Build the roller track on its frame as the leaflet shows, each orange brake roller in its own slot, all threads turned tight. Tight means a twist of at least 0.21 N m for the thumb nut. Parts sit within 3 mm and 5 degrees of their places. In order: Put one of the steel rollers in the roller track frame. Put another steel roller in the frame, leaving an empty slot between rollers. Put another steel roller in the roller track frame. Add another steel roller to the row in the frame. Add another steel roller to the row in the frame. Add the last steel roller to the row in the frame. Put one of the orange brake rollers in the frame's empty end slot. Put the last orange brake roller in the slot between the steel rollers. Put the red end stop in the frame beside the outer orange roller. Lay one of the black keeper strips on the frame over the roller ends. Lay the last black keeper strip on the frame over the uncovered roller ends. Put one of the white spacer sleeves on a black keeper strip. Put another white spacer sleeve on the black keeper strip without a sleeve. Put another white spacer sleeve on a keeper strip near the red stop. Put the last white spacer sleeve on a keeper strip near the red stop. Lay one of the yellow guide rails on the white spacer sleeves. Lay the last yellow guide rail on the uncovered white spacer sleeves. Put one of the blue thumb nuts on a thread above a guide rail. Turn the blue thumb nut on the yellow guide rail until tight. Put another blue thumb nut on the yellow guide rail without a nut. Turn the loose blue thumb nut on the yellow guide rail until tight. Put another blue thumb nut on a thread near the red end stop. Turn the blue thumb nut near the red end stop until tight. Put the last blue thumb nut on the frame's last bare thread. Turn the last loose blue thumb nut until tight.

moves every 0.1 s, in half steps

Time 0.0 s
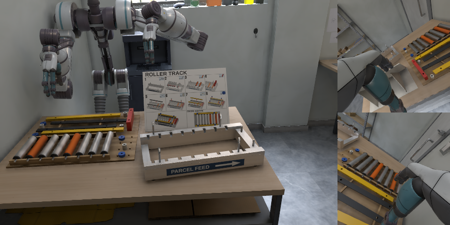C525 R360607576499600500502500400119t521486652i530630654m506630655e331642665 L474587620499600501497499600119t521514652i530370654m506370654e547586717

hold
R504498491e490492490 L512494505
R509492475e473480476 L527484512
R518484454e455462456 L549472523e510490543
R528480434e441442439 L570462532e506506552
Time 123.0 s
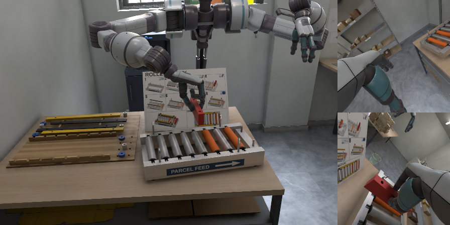C525 R530617521518595475598485512005t522541653i523578654m509555579e419553608 L653583580499600501496499600119t521514652i530370654m506370654e721584680

R605500474497496499500e569498439
R606498473e573498442
R607496475e577498444
R606500476500498500500e580500447
R605500474e582500450
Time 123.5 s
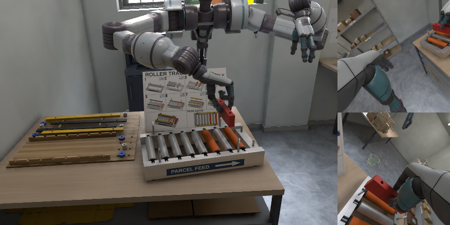C525 R558617514518595476598485515005t521541653i523578654m509555579e439552592 L653583580500600501496499600119t521514652i530370654m506370654e721584680

R600506475e582504455
R592514477497498499500e579508461
R565534485e557520475
R533552493e533530489
R508558498e514532497
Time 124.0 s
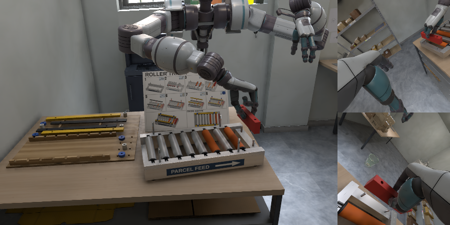C525 R578624509519595476598485516005t522541653i523578654m509555579e457556583 L654583580499600501496499600119t521514652i530370654m506370654e721584680

R500546500e504526500
R498526501
R498510501500500500500
hold
hold
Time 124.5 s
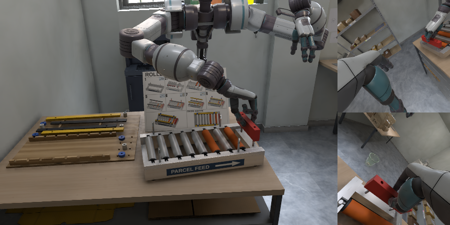C525 R578631509519595475597485516005t522541653i523578654m509555579e458560583 L653583580499600500496499600119t521514652i530370654m506370654e721584680

R501506502
R501514502
R501518502
R500514500498502501500
R500506500
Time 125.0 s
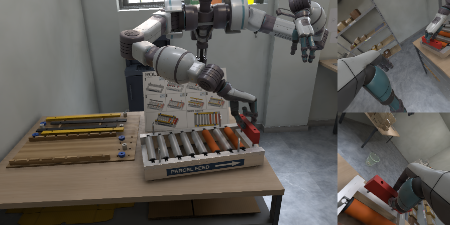C525 R578634509519595475598485516005t522541653i523578654m509555579e458562583 L653583580499600501496499600119t521514652i530370654m506370654e721584680

hold
hold
hold
R500512500
R500524500
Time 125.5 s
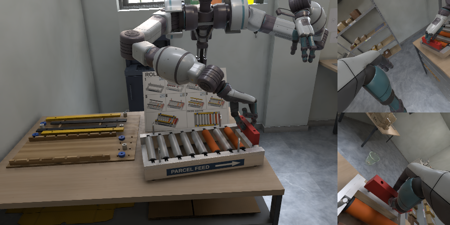C525 R578636509518595475598485516005t522541653i523578654m509555579e458562583 L653583580499600501496499600119t521514652i530370654m506370654e721584680

R500528500
R500520500e504506500
R500508500500500500500
hold
hold
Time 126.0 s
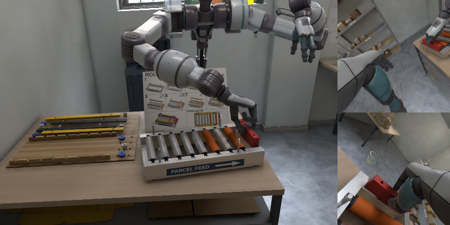C525 R578640509518595475598485516005t522541653i523578654m509555579e459564584 L653583580499600501496499600119t521514652i530370654m506370654e721584680

hold
R500500500t501510497i501490497
Rt500503499i500497499
Rt500499500i500501500
hold
Ri500501500
Rt500499500
Rt500498500i499502500
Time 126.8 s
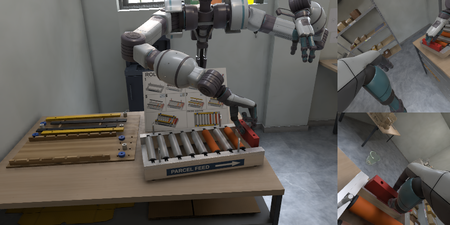C525 R578640509518595475598485516009t521538653i523580654m509555579e459564584 L653583580499600501496499600119t521514652i530370654m506370654e721584680

hold
Rt500498500i500501500m500500501
Rt500497500m500499506
R500498500m500498509
R500482500i500501500m500500506
R498460501m500500503
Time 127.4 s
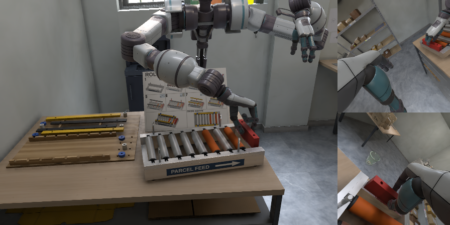C525 R578638509518595475598485516013t521534653i523582654m509553587e459564584 L653583580499600501496499600119t521514652i530370654m506370654e721584680

R494432501m500500503e486458499
R482420505501504502500t501499500m500500503e474444503
R450436516502514504500m500500503e446440518
R416464526504522503500t500499500m500500503e421446534
R395484528505526502500m500501503e410452545
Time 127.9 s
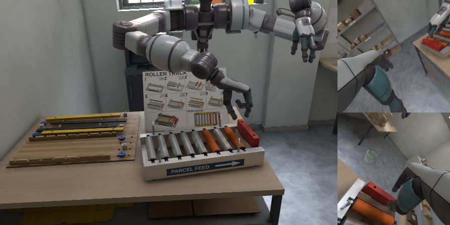C525 R568623512514596474599487506014t522534653i523583655m509553591e447550587 L654583580499600500496500600119t521514652i530370654m506370654e721584680

R390492529506526503500e413458550
R392492528505526504500e418458554
R395492528505526504500e422460557
R396494530506526503500e425464559
R394494531506526503500e429470562
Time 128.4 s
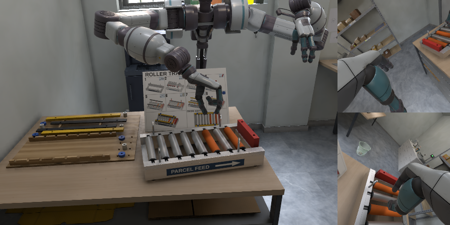C525 R539621520505597476598490482015t521533653i523583655m509554593e425540602 L653583580499600501496499600119t521514652i530370654m506370654e721585680

R392490528505526502500e432472567
R393494529506526503500
R395494528506528503500
R393496529508528502500e441492571
R394492527507526501500e443494575
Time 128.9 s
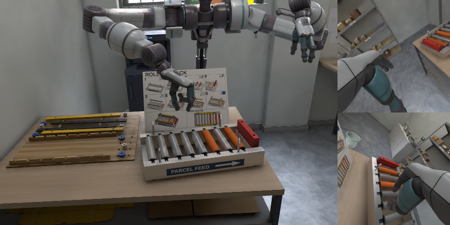C525 R511619528498598480590493457015t521533653i523583655m509554593e408535621 L653583580499600500496499600119t521514652i530370654m506370654e721584680

R393492529505526502500e447500577
R394496531506526503500e447508582
R393500534507528501500e453510581
R395508537507528501500
R398510538507526501500
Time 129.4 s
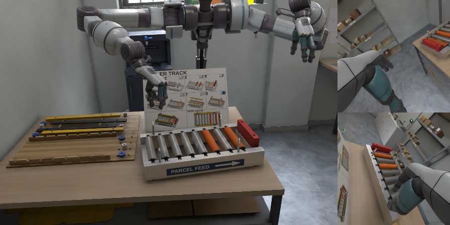C525 R482619537494599486577496436015t521533653i523583655m509554593e394537644 L653583580499600500496499600119t521514652i530370654m506370654e721585680

R400516542507526501500
R401522543507528501500
R401526548505528502500
R403526549504528500500
R403526549506526499500
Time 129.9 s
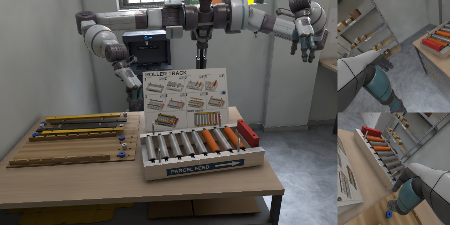C525 R456624550492599493558499419015t521533653i523583655m509554593e385545667 L653583580499600500496500600119t521514652i530370654m506370654e721585680

R403526549506526499500
R402526547506528499500
R402526547506528499500
R401526548506526499500e499526581
R402528550506526499500
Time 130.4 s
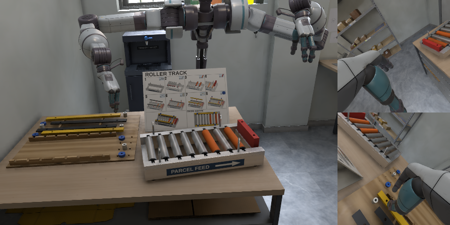C525 R430631563493600501536503407015t521533653i523583655m509554593e382552690 L653583580499600500496500600119t521514652i530370654m506370654e721584680

R402526547504528498500
R402528550504528498500
R402526550505528497500e506524570
R403528549505528497500e508524560
R406530545504526498500e507516551
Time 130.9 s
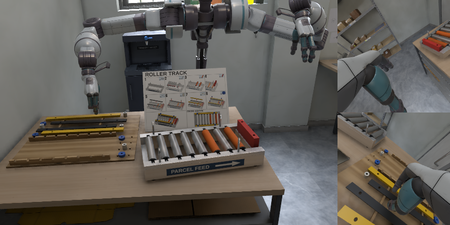C525 R404639576498600506511506401015t521533653i523583655m509554593e384558708 L653583580499600501496499600119t521514652i530370654m506370654e721584680

R415534540504522498500e507510542
R446542527502514499500e504508520
R476542511
R495528503501502502500
R500510500
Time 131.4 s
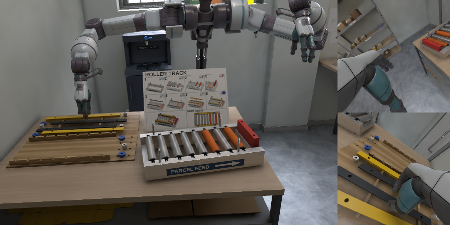C525 R391648582500600507500507400015t521533653i523583655m509554593e385560713 L653583580499600501496499600119t521514652i530370654m506370654e721584680

hold
hold
R500512500
R501526497
R501532497
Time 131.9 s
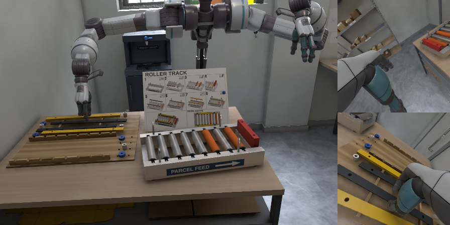C525 R392651582499600508500508400015t521533653i523583655m509554593e384559712 L653583580499600500496499600119t521514652i530370654m506370654e721584680

R499528498498500501500
R498524501e496488493
R498520501e497486490
R500512500e498490492
hold
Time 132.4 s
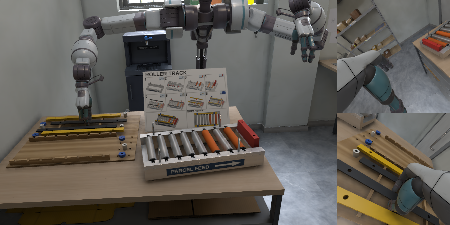C525 R392656582499600507500507400015t521533653i523583655m509554593e384557709 L653583580499600501496499600119t521514652i530370654m506370654e721584680

hold
Rt500501500
Rt500504500i500496500
hold
Rt500504500i500496500
Rt500501500i500499500
Rt501505499i501495499m500500498
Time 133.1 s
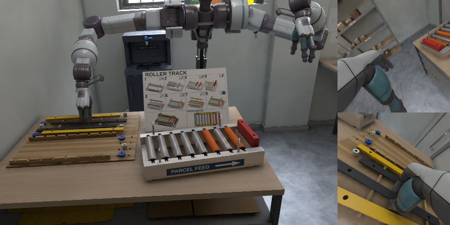C525 R392656582499600507500507400011t521536653i523580655m509555593e384557709 L653583580499600501496499600119t521514652i530370654m506370654e721584680

Rt501509497i502491497m500499496
Rt501511497i502490497
R500498500t500511497i501489497m500500496
R500482500t501511498m500500496
R500460500m500500496
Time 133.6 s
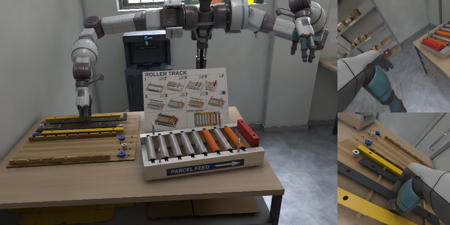C525 R392654582499600507500507400009t521537653i523579654m509554587e384557709 L653583580499600501496499600119t521514652i530370654m506370654e721584680

R500432500m500500496
R502410499e506508531
R503394501m500500496e506510528
R504392495501500497500e504506516
R520402473m500500497e499496485
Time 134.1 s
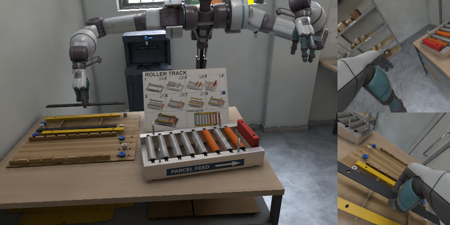C525 R392629581500600506500506400009t521538653i523579654m509554581e385558716 L653583580499600500496500600119t521514652i530370654m506370654e721584680

R536422448502498499500m500501498e492488452
R551446426e488480424
R559464413503496501500e490474407
R565478411
R568480412500496500500
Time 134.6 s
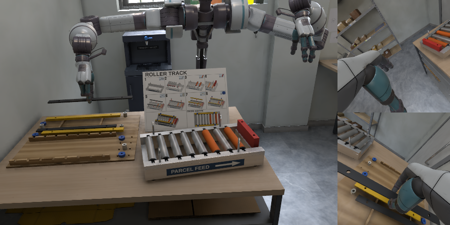C525 R407618561500600508502508400009t521538653i523579654m509555579e382553697 L653583580499600501496499600119t521514652i530370654m506370654e721584680

R575488420
R578488423498498501500
R583494427498496501500
R588500431
R591504434
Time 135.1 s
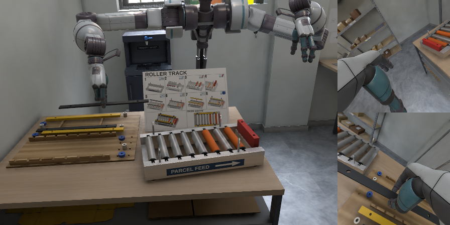C525 R428617541499600508505508400009t521538653i523579654m509555579e385546671 L653583580499600501496499600119t521514652i530370654m506370654e721584680

R592504435498496501500
R591504436e529478407
R592506438500496500500e533476406
R592504438e537480409
R592506438e540486412
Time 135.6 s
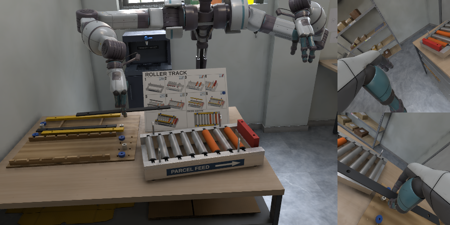C525 R453618524499600508508508401009t521538653i523579654m509555579e393540646 L653583580499600501496499600119t521514652i530370654m506370654e721584680

R591504436497498499500e547486410
R592504435497496499500e550488413
R592506438498496501500e556490412
R592506438498496501500e560492414
R591504436
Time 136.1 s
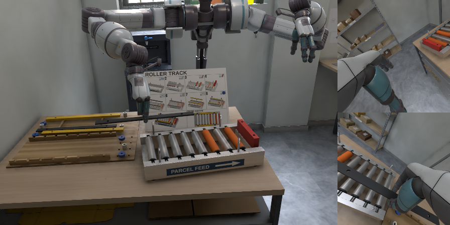C525 R477620507498600508511508401009t521538653i523579654m509555579e407537622 L653583580499600501496499600119t521514652i530370654m506370654e721584680

R591504436499496498500
R592504438
R592506438498498501500e576500426
R592504435498498501500e581498428
R592506435498496501500e582502434
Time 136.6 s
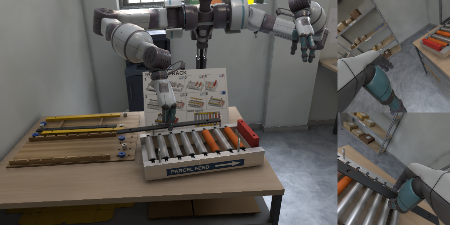C525 R501621490499600508513509401009t521538653i523579654m509555579e426537602 L653583580500600501496499600119t521514652i530370654m506370654e721584680

R592508438e584508438
R591502436497496499500e587508443
R588504440e587512447
R581508444e583514456
R557520462498498501500
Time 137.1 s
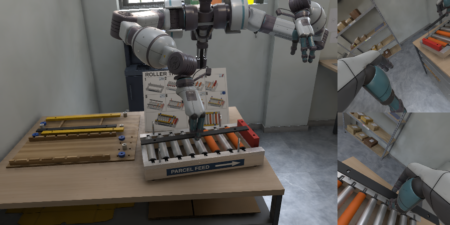C525 R524624475499600508516509402009t521538653i523579654m509555579e450541586 L653583580499600501496499600119t521514652i530370654m506370654e721584680

R527526478
R505524493
hold
hold
hold
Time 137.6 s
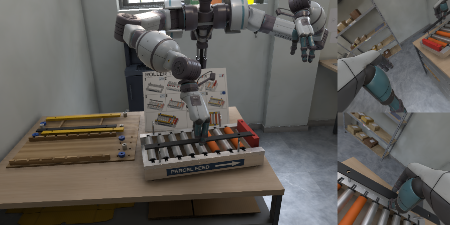C525 R526627473498600508517508402009t521538653i523579654m509555579e455543584 L653583580499600500496499600119t521514652i530370654m506370654e721584680

hold
hold
R498504501497502499500
R499506503497504499500
R499508503498504501500t503511497m500501499
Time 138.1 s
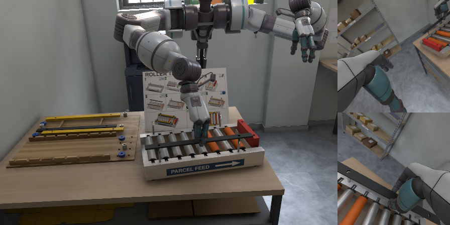C525 R526628473499600506515506401009t521538653i523579654m509555579e454544584 L653583580499600501496499600119t521514652i530370654m506370654e721584680

R500506500
R500512500
R500514500
R500512500
hold
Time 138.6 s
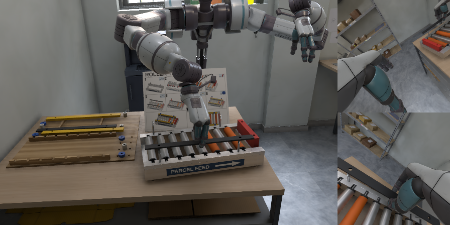C525 R526630473498600506514506401009t523538653i523579654m509556579e454544584 L653583580499600500496500600119t521514652i530370654m506370654e721584680

R500510500
hold
R500508500
R500502500
R500496500
R500490500t500511497
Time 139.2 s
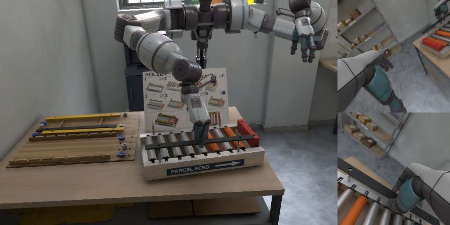C525 R526629473498600506514506401009t523538653i523579654m509556579e454544584 L653583580499600501496499600119t521514652i530370654m506370654e721584680

R500484500
hold
hold
hold
hold
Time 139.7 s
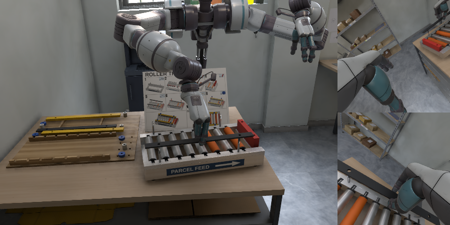C525 R526628473498600506514506401009t522538653i523579654m509556579e454544584 L653583580499600501496499600119t521514652i530370654m506370654e721584680

R500502500497498499500
R498504501494498497500e488494507
R496506502494498497500
R499504503
R501506502
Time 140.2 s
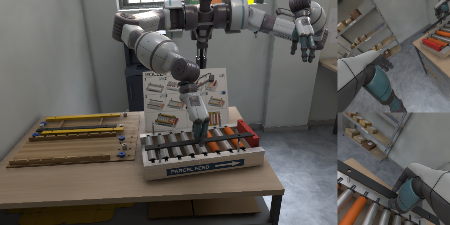C525 R526629473500600503516503401009t522538653i523579654m509556579e452543585 L653583580499600500496499600119t521514652i530370654m506370654e721584680

R500508500
R499512498
R500514500
R500508500498500501500
hold
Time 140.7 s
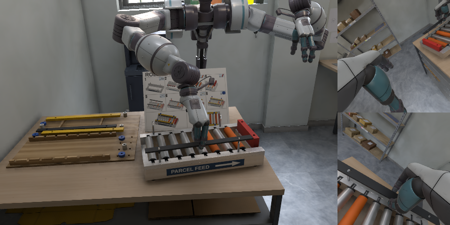C525 R526631473499600502516502401009t522538653i523579654m509556579e452545585 L653583580499600501496499600119t521514652i530370654m506370654e721584680

hold
hold
R500514500
R500528500
R500538500
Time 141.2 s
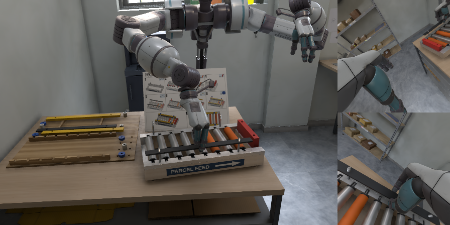C525 R526635473499600502516502401009t522538653i523579654m509556579e453546585 L653583580499600501496499600119t521514652i530370654m506370654e721584680

R500534500
R500536500
R500536500
R500528500e507510496
R500520500e505504497
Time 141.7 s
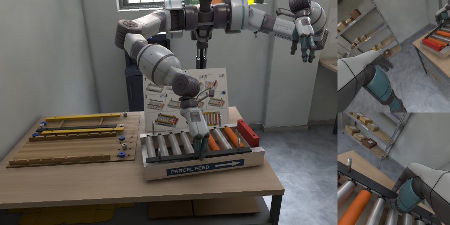C525 R526644473499600502516502401009t522538653i523579654m509556579e454551584 L653583580499600501496499600119t521514652i530370654m506370654e721584680

R498510501
hold
hold
R500502500t501505499i501495499
Rt500499500i500499500
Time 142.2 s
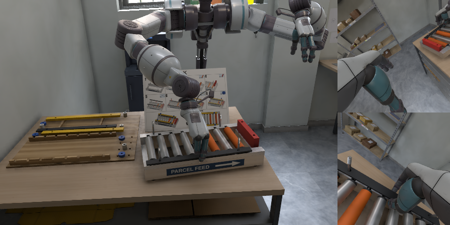C525 R526644473499600502516502401010t522538653i523580655m509556579e454551584 L653583580499600501496499600119t521514652i530370654m506370654e721584680

R500502500i500501500
Rt500499500
Ri500501500
Rt500499500
Rt500497500i499502500
Rt500497500i499502500
hold
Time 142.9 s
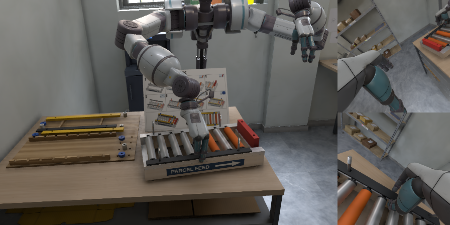C525 R526645473499600502516502401016t522534653i523583655m509556579e455552584 L653583580499600501496499600119t521514652i530370654m506370654e721584680

hold
R500490500i500499500
R500472500
R500446500i500500499m500499505
R498424501t500499500i500501500m500500507e488456507
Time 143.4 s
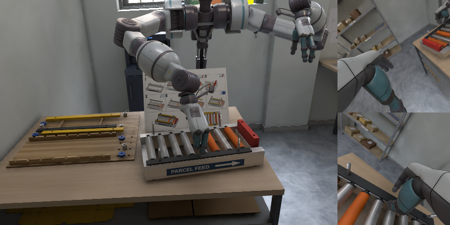C525 R526637473499600502516502401015t521533653i523583654m509555581e453549584 L653583580499600501496499600119t521514652i530370654m506370654e721584680

R485416510t500500501i500499500m500500507
R458426528i500499500m500500504
R428456544500502500500t500501500i500499500m500500503
R411478554m500500503e411480554
R405496559499502498500e409486559
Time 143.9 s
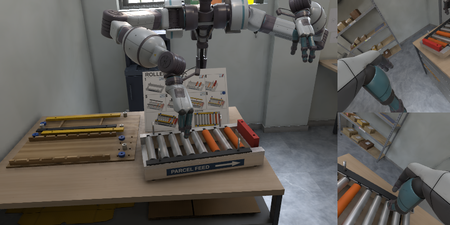C525 R510623483499600500515500401015t522534653i523583655m509555588e438540593 L653583580499600500496500600119t521514652i530370654m506370654e721584680

R405500559m500500503e413494562
R406504561500502500500t500499500e416500567
R407500558m500500502e419498572
R405500559500502500500m499500502e424500574
R406502561500502500500e426506577
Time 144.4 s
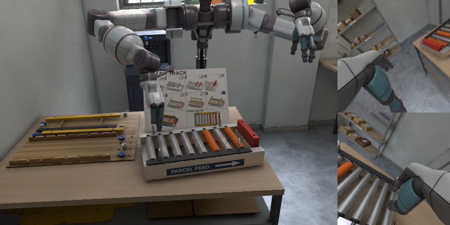C525 R485623499499600498513498401016t521533653i523583655m508555592e416539611 L654583580499600500496500600119t521514652i530370654m506370654e721585680

R405498559500502500500m500499502e432502579
R406504561502502499500e437504580
R407500558499504498500e441508583
R407500558e444508588
R406506561500502500500e450510587
